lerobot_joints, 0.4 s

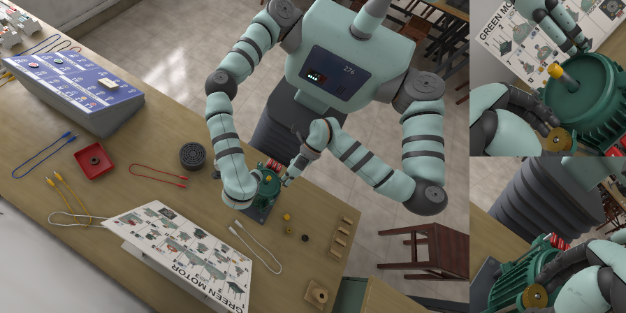R joints 82 22 -71 55 159 -127 -71, 466 -41 976, 0 0 -100, -97 25 0, 25, tips 12 20 104, 20 58 105, 5 58 105. L joints 77 41 -83 133 79 -119 148, 368 54 975, 0 0 -100, -100 -1 0, 26, tips 13 -20 105, 20 -58 105, 5 -58 106. Torso joints 306. Base. Camera 748 -42 1659, -44 -12 -89, -51 84 15
{"right_j1.pos": 81.6, "right_j2.pos": 22.2, "right_j3.pos": -71.1, "right_j4.pos": 55.0, "right_j5.pos": 159.1, "right_j6.pos": -126.6, "right_j7.pos": -70.9, "right_grip.pos": 31, "right_thumb_x.pos": 12.0, "right_thumb_y.pos": 20.5, "right_thumb_z.pos": 104.4, "right_index_x.pos": 19.9, "right_index_y.pos": 57.8, "right_index_z.pos": 105.5, "right_middle_x.pos": 5.3, "right_middle_y.pos": 57.7, "right_middle_z.pos": 104.9, "left_j1.pos": 77.0, "left_j2.pos": 40.7, "left_j3.pos": -82.6, "left_j4.pos": 132.5, "left_j5.pos": 78.8, "left_j6.pos": -118.8, "left_j7.pos": 148.4, "left_grip.pos": 32, "left_thumb_x.pos": 13.4, "left_thumb_y.pos": -19.6, "left_thumb_z.pos": 104.7, "left_index_x.pos": 20.1, "left_index_y.pos": -58.3, "left_index_z.pos": 105.3, "left_middle_x.pos": 4.7, "left_middle_y.pos": -58.4, "left_middle_z.pos": 105.5, "t1.pos": 305.7, "forward.pos": 0.0, "left.pos": 0.0, "turn_left.pos": 0.0}

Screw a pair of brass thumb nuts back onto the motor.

{"right_j1.pos": 81.5, "right_j2.pos": 22.2, "right_j3.pos": -71.2, "right_j4.pos": 55.1, "right_j5.pos": 159.2, "right_j6.pos": -126.9, "right_j7.pos": -71.0, "right_grip.pos": 21, "right_thumb_x.pos": 12.8, "right_thumb_y.pos": 24.0, "right_thumb_z.pos": 104.4, "right_index_x.pos": 20.0, "right_index_y.pos": 54.0, "right_index_z.pos": 105.5, "right_middle_x.pos": 5.3, "right_middle_y.pos": 55.9, "right_middle_z.pos": 105.0, "left_j1.pos": 77.4, "left_j2.pos": 40.5, "left_j3.pos": -82.7, "left_j4.pos": 132.3, "left_j5.pos": 79.4, "left_j6.pos": -119.2, "left_j7.pos": 149.2, "left_grip.pos": 7, "left_thumb_x.pos": 12.2, "left_thumb_y.pos": -25.6, "left_thumb_z.pos": 104.6, "left_index_x.pos": 20.1, "left_index_y.pos": -54.6, "left_index_z.pos": 104.9, "left_middle_x.pos": 5.6, "left_middle_y.pos": -53.2, "left_middle_z.pos": 105.5, "t1.pos": 305.7, "forward.pos": 0.1, "left.pos": 0.0, "turn_left.pos": 0.0}
